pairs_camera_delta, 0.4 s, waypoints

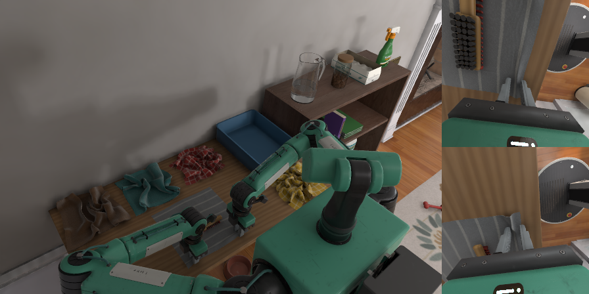R 68 319 1374, -5 75 66, 59 55 -59, 21. L -98 391 1283, -3 75 66, 58 55 -60, 21. Base. Camera 1158, 4 -75 -66

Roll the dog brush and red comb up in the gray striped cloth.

R: position x=+0 y=+2 z=+2 rotation rx=+0.2 ry=+0.5 rz=+0.1 grip=-3 | L: position x=+0 y=+1 z=+2 rotation rx=-0.1 ry=-0.4 rz=+0.1 grip=-5 | base forward=+0 left=+0 turn_left=+0.0
